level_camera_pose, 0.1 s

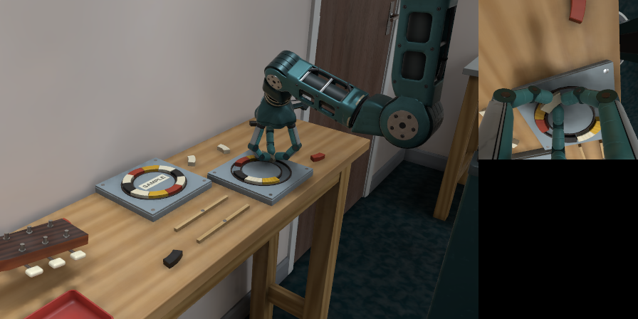R 94 481 974, 0 100 0, 9 0 -100, 16, tips 0 -19 137, 12 7 136, -15 8 137. Base. Camera 508, 1 45 89, 100 -3 0
R523620493500600500509500400016t500500500i500500500m500500500 B500500500

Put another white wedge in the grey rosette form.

R523622493500600500509500400000t500504498i497498497m504496497
